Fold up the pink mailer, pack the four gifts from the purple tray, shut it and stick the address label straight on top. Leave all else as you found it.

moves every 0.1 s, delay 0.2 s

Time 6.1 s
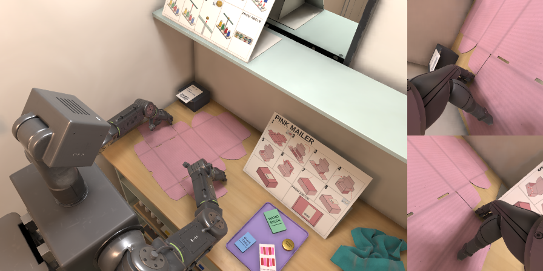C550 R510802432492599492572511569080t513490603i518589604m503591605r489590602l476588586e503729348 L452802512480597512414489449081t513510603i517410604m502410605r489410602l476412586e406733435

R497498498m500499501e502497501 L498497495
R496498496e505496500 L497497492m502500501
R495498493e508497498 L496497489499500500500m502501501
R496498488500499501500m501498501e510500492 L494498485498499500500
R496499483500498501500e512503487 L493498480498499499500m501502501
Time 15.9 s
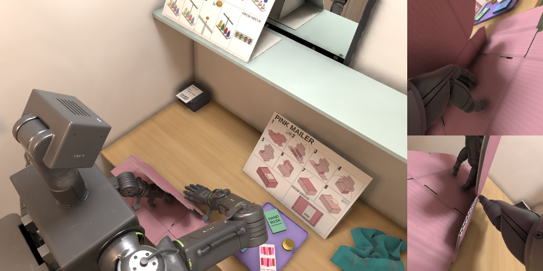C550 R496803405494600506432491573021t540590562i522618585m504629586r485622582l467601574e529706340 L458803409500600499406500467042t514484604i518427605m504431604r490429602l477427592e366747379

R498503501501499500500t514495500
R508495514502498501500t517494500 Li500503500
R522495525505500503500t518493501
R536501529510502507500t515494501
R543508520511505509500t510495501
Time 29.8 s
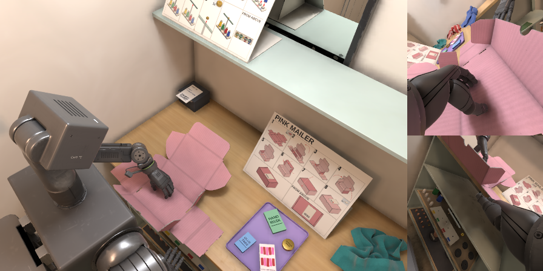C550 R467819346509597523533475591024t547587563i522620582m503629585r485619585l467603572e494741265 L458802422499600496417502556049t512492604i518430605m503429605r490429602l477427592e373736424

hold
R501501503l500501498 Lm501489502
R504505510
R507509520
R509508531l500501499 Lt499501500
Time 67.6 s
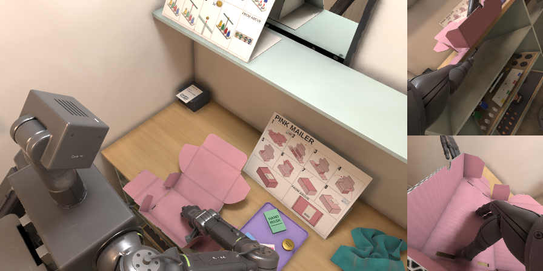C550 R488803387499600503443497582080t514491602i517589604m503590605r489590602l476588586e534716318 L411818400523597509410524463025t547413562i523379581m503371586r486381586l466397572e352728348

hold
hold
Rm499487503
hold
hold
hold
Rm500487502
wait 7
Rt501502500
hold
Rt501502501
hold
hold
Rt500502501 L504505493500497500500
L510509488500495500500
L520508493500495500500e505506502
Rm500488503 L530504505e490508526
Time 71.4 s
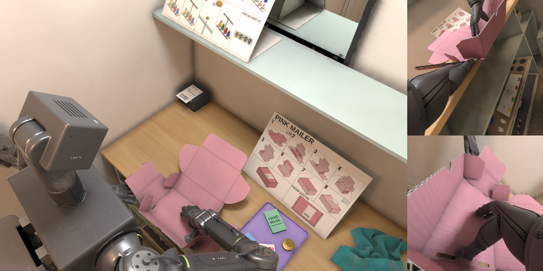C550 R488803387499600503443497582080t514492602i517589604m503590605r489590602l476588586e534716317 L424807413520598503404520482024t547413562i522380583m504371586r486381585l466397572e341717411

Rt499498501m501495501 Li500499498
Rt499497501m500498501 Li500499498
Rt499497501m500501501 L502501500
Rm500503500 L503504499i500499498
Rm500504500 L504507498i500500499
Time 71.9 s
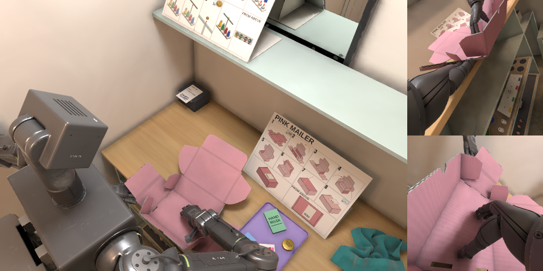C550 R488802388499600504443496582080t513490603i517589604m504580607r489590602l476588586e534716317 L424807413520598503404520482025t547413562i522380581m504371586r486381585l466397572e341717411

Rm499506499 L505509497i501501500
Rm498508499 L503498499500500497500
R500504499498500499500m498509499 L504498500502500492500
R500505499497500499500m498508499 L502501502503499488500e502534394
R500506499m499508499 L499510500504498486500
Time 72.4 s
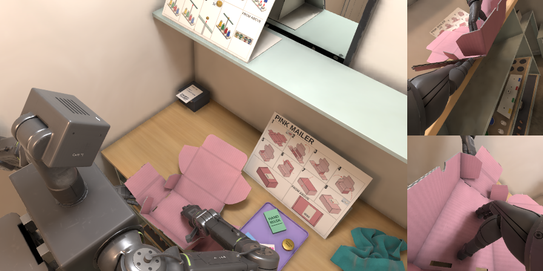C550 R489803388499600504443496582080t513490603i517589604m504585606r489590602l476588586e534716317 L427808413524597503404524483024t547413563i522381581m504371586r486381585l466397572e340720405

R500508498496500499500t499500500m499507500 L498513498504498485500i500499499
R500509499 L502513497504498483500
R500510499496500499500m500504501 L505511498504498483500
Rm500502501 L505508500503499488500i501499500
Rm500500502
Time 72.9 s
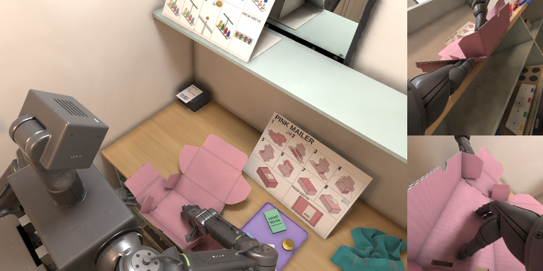C550 R489803388499600502443498582080t512489603i517589604m503593604r489590602l476588586e534715319 L427813413544589509412545482024t547413562i522381582m504371586r486381585l466397572e351735366

Ri501500500m500498502
Rt501501500m500496503 Li502499500
Rm500494503 Li502499499
Rm501492503 L501499500500500500500i502498498
Rt501502501m501491503 Li502497497
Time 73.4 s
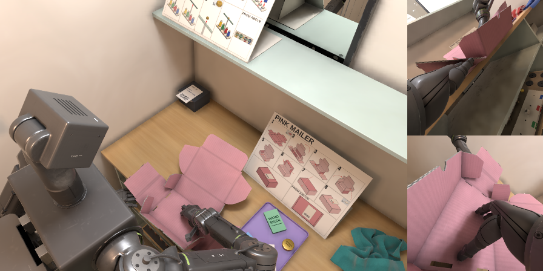C550 R488803388499600502443498582080t512488603i518589604m503597604r489590602l476588586e534715319 L428814413549587510415550483024t547413562i522380583m504371586r486381585l466397572e355737364

Rm501489503 Li502497496
Rt501503501m500488504
Ri500499500m500487504
Rt501504501m500486504 L502498501500502500500i501497496
Rm501485504 L507491502500508500500
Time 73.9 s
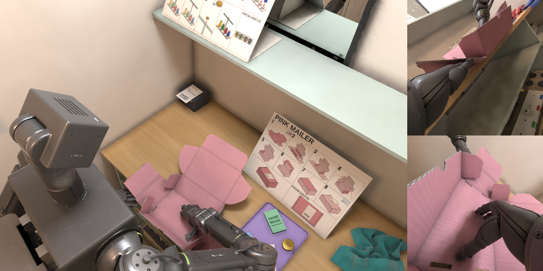C550 R488803389499600502443498582080t513488602i518589604m503596604r489590602l476588586e534715319 L428813413549587510415550483024t547413562i523381583m504371586r486381585l466397572e354737364

Ri500499500m501484504 L513483503500515501500i501497496e482493535
Rt501506502m501483504 L518479501500520503500i501497496e479491548
Ri500501500m501481504 L521480497499521505500
Rt501507502m501481504 L523484490499515505500
Rt501508502m501480504 L522489486500508504500
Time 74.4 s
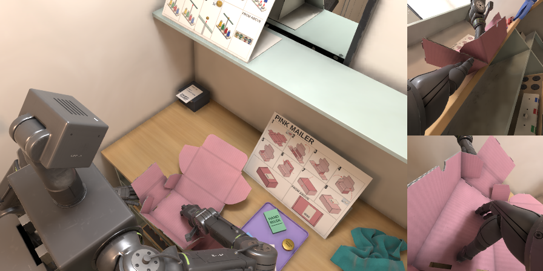C550 R488803389499600502443497582080t513487602i518588604m503595604r489590602l476588586e534715319 L433808413547588501412547499024t547413562i523381582m504371586r486381585l466397572e349735377

Rt501509503m501479504 L516494487r500501500
Rt501510503m501478504 Lr499498497
Rt501511503
Rm501477503
Rt501511502m501476503 Li505498498
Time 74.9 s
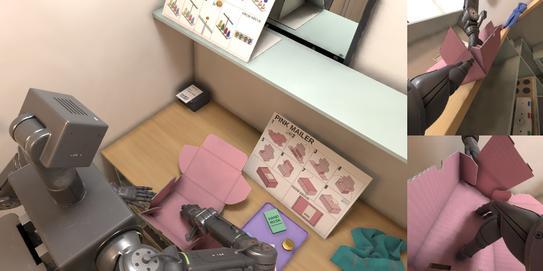C550 R488803389499600503443497582080t513489603i518590604m503594604r489590602l476588586e534715319 L438805409544590497411544505025t547413562i520380581m504371586r485382586l466397572e347734382

Rm501475503 Lr500497496
Rt500511503m501474503 Li505498498
Li505498498
Rt500509502m501473502 Li505498497
Rt500508501 Li505499499
Rm501472502 Li505501500
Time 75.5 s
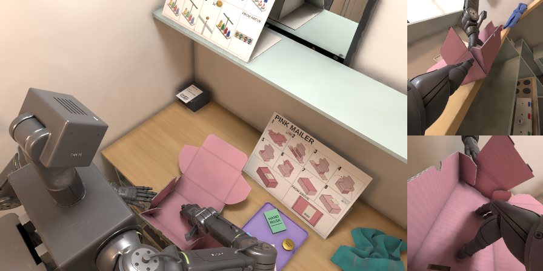C550 R488803389499600502443497582080t513490604i518590604m503593605r489590602l476588586e534715319 L438805409545589497411545505025t547413562i522378580m504371586r485381585l466397572e347734382

Rt500507502 Li505501501
Rt500506501m501471501 Li505500499
Rt500504500
Rt499503500 Li505499498
Rt499503500m500478502 Li505500500
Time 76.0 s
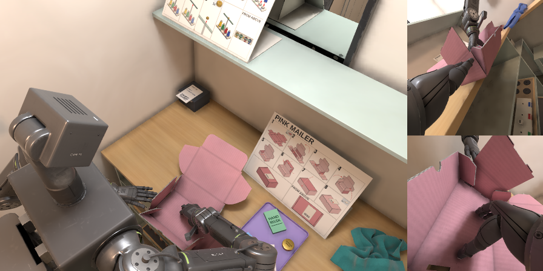C550 R488803389499600503443497582080t513491603i518590604m504586605r489590602l476588586e534715319 L438805409545589497411545505025t547413562i523378579m504371586r485381585l466397572e347734382

Rm500481502
Rt500503501m500488503 Li502502502
Rt501502501m500494504 L501500500500500501500i501501501r500501500
Rm500500504 Lr500498497
Rm500505504 Li500502502
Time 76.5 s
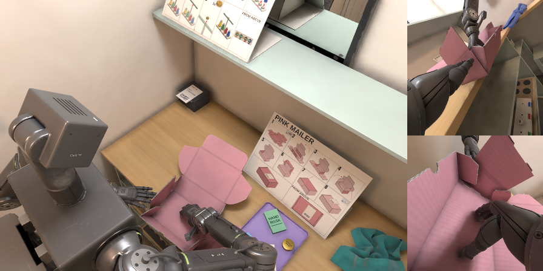C550 R488803389499600502443497582075t512492603i518590604m504571605r489590602l476588586e534715319 L438805409545590497411545505025t547413562i526378580m504371586r485382586l466397572e347734382

Rt501501500m500509504e496506501
Rm499512504e494514493 Li499502503
Rm499516503e490523485 Li499502502
R501511497t501500500m499519503e486529480 Li498502502
Rm499522502e482532478 Li498501501
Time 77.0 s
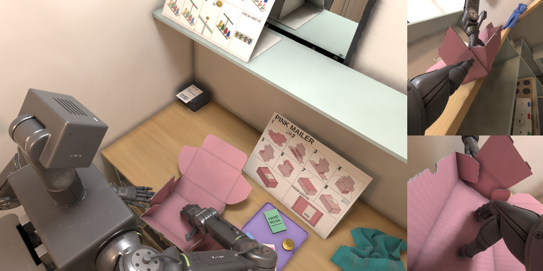C550 R488803389499600503443497582074t513494603i518590604m504572605r489590602l476588586e533718316 L438805408544590497411545505025t547413562i524379581m504371586r485381586l466397572e347734382

Rm499525501e479533478 Li499501501
Rt500497500m499528499e482527485 Li499502502
R500512499t500496500m499529498 Li500501501
Rm499530497 L501502502
Rm499531496
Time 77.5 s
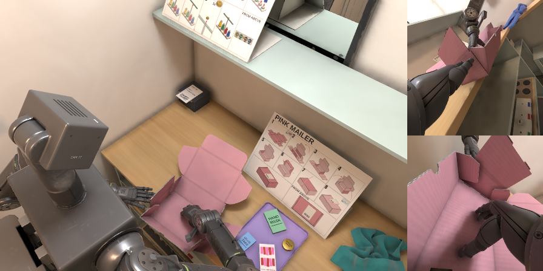C550 R489803388499600503443497582078t513491603i518590604m504575606r489590602l476588586e528727307 L438805408544590497411545505024t547413562i521381582m504371586r485381585l466397572e347734382

Rt500499500m499533495 Li501501501
Rm498532494 Li502501501
Rt499500500m499524493
Rm500497500
Rt499504501m501484504
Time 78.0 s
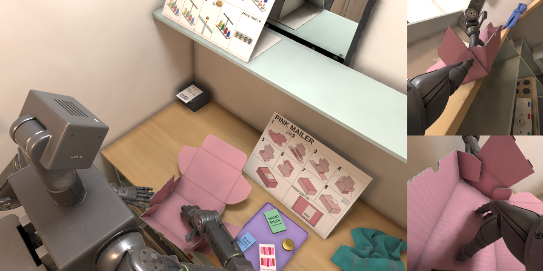C550 R489804388499600501443499582080t513486602i518590604m502609600r489590602l476588586e527728308 L438805409544590497411544505024t547413562i522381582m504371586r485381585l466397572e347734382

Rm501482505
Rt500505502i499499501m501488504
Rt500506502m501487503
Rm501486504 L497501500
Rt500507503m501484504 L483501498i502500501
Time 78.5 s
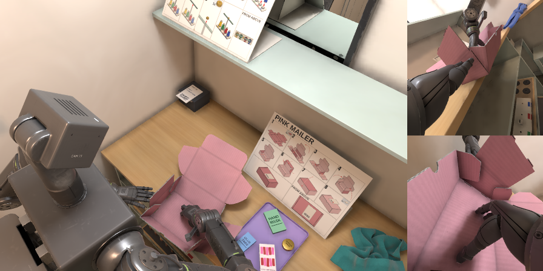C550 R488804388499600501443499582080t513486602i518589604m503599602r489590602l476588586e527728308 L438805409544590497411544505024t547413562i522381582m504371586r485381585l466397572e347734382

Rt500508503m501483504 L466500493500500501500
Rt500509503m501481504 L451497480500498503500i502499499
Rt499510503m501479504 L446491470500496504500e475464461
Rm501478504 L452481465500495506500
Rt499510503i500502499m501478504 L466470471501495506500i500498497
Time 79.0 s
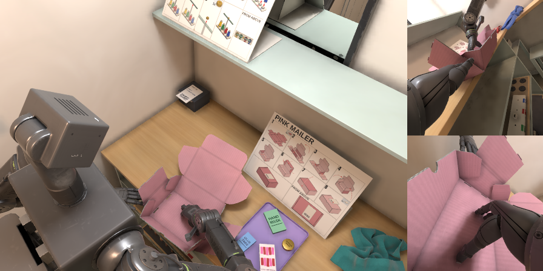C550 R488803388499600502443498582080t513487602i518588605m503596603r489590602l476588586e527728308 L425804404542591498410542503024t547413562i524381584m504371586r485381585l466397572e341727373

Rt500510503m501478504 L493455486500498504500i499498497e477460489
R501505498i500503499m501479504 L518444502500501502500e487476497
R501491498m501480503 L538442514500505501500e492492519
R503472498m502481503 L549449522500507502500e498507539
R508447495i500501500 L556460526500510504500e508525557
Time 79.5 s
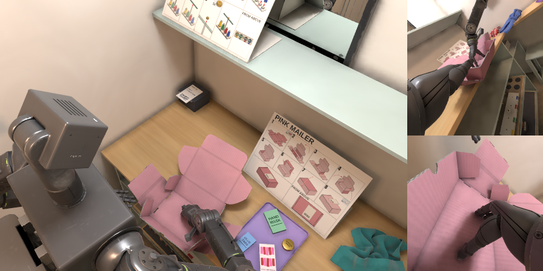C550 R488802388499600502443498582080t512494604i518589604m503586606r489590602l476588586e527728307 L421786398537593499407537502024t547413562i523382584m504371586r485381585l466397572e333713368

R515429491498499499500t500495498m500508499 L561471528501513507500e525543564
R527432479499494500500t500493498m499516498 L567480532502517511500e546557573
R536445472499491500500t500493498m499516498 L565487533503518514500e559555578
R530467475 L547492526503513511500
R517483486500495501500 L525496514
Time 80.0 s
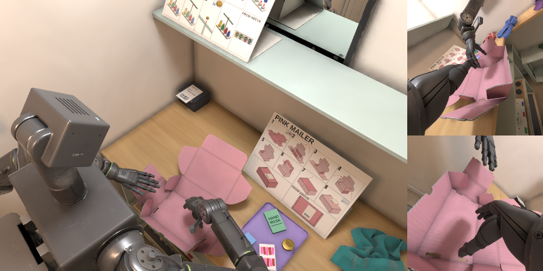C550 R496779383501600499440501580080t513491604i518590604m503586606r489590602l476588586e536715299 L446775410526596494406526521024t547413562i522382584m504371586r485381585l466397572e345730395

hold
R499497497500499500500 L499499499500501500500
hold
hold
hold
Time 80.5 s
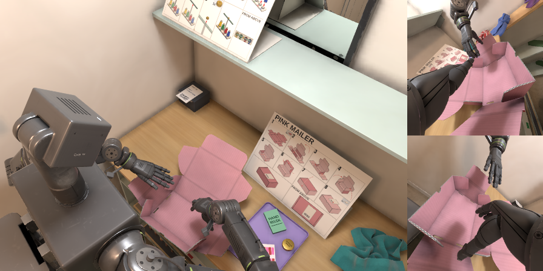C550 R500775379500600499436501577080t513490603i518590604m503589605r489590602l476588586e538711296 L452773413520598494406521528024t547413562i522382584m504371586r485381585l466397572e352734403

hold
hold
R499500499
hold
hold
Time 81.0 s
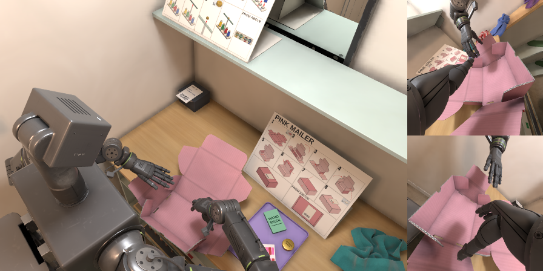C550 R500775379500600499436501577080t513490603i518590604m503589605r489590602l476588586e538711296 L453774414520598494406521528024t547413562i522382584m504371586r485381585l466397572e352734403

Lr500497496l500499498
Lt506504502i499500500m500501501
Lt518523514i498509508m500507506r500498498l500499499
Lt515548530i496520516m500520515r501509508l502502503
Lt492570539i496522516m500531517r503522515l505508510
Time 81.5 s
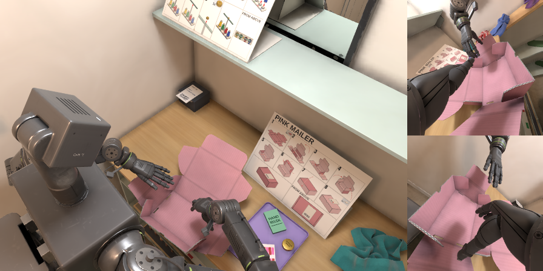C550 R500775380500600499436501577080t513490603i518590604m503589605r489590602l476588586e538711296 L453774414520598494406521528026t553417565i522384587m504373588r486380585l466396570e352734403

Lt453579530i497520511m500530513r504527516l509514514
Lt454557516m500521506l507511510
Lt465533502r501511504
Lt486513497i500502501l502503503
Lt493505498l502503502
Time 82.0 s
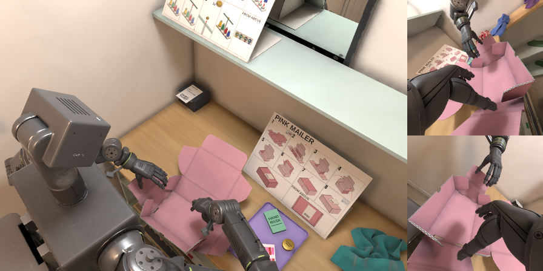C550 R500775380500600499436501577080t513490603i518590604m503589605r489590602l476588586e538711296 L452774413520598494406521528081t520505605i517411604m504409605r489408601l475409583e352734403

hold
hold
hold
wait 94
R503501501501498499500t500508501i500493501m500496500r500496500l500497502 L504501502502503501500t500491501i500504501m499505500r500504500l500503502
R508502502502496498500t500513501i500487501m500491500r500490500l500493504 L508502504504506503500t500485501i500509501m499510500r500510500l500508504
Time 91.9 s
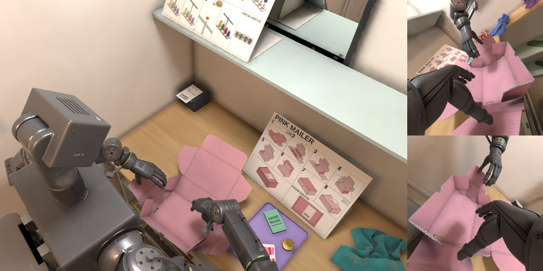C550 R500775379500600499436501577080t513490603i518590604m503589605r489590602l476588586e538711296 L452774413520598494406521528081t513510603i518411604m504410605r489410602l477413586e352734403

R512503504503494497500t500515501i500485501m500488500r500488500l500491504 L512503506506509504500t500484501i500512501m500512500r500512500l500510505
R513503504503494496500t500512500i500488500m500488500r500488500l501490504 L513503507506510504500t500486500i500512500m500512500r500512500l500510504
R513503504503494496500t500512500i500488500m500488500r500488500l501491503 L513504507506510504500t500487500i500511500m500512500r500512500l500510502
R512503503503494497500t500513500i500488500m500488500r500488500l500490502 L513504507506510504500t500488500i500511500m500512500r500512500l500511501
R512503503503494497500t500507500i500490500m500488500r500488500l500487501 L512504507507510503500t500494500i500511500m500512500r500512500l500511500
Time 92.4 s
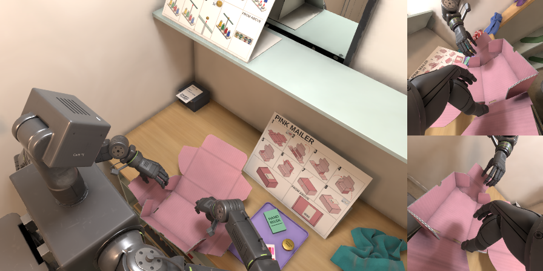C550 R505777381504600503430501572049t513509605i518569605m503572605r489572602l477575591e538710297 L457775416514599500410513541048t513489604i517428606m503427605r489427602l477428592e358736410

R512503504503493497500t500505500i500495500m500493500r500495500 L512503507507511503500t500496500i500509500m500510500r500507500l500504500
R513503504504494497500t500503500i500497500m500495500r500495500l500497500 L512503507507511503500t500498500m500505500r500505500l500504500
R513503504504494497500m500497500r500497500l500498500 L513504507507511503500t500498500m500501500r500503500
R513503504504494497500t500503499i500497499 L513504507507510502500t501485497i500508498m500503499
R512505504503494497500t501513497i500492499m500495499 L512506506507510502500t500499500i500502500m500501500
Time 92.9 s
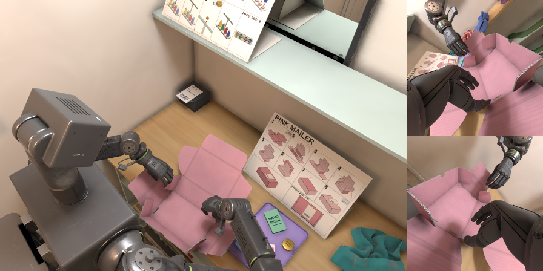C550 R510778383507599508425501566032t513517605i517561605m503562605r489563602l477565592e538710297 L462777420510599507416505554032t513483604i517439606m503438605r489437602l477436592e367737417

R509514503t500503500i500498500m500499500 L509514506505507501500t500490498i500506499m500505499r500501500
R506524503501498499500t500498501i500502501 L506524505t499507502i500496501m500500501
R503530503 L503530504t499505501
R502528503i500503500 L502529503m500498500
R501524502 L502524502t500503500
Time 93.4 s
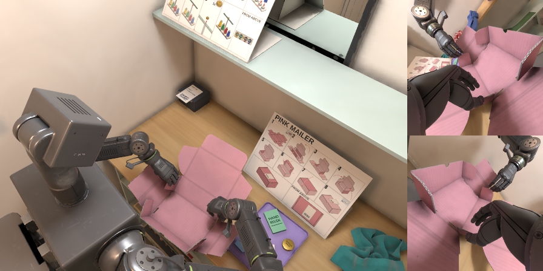C550 R515785385509599511421501562027t513519605i517560606m503560605r489562602l477563592e537714300 L466784422509599512421500562026t513479604i517441605m503440606r489439602l477437592e373739419

R501519501 L501519501e506506493
R500512500
L500505499
L499501499
hold
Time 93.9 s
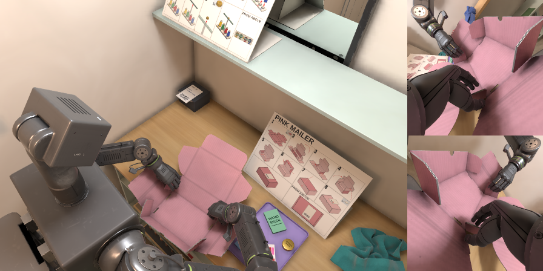C550 R515792386509599511421501562029t513518605i518561605m503560605r489562602l477563592e535717302 L467792423510599512421500561030t512482604i517439606m503439605r489439602l477437592e374741417

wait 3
R499499500 L500499500
hold
L499499500
L499499500
hold
hold
Rt500504500i500498500m500497500r500497500l500498500 Lt500497500i500504500m500502500r500503500l500502500
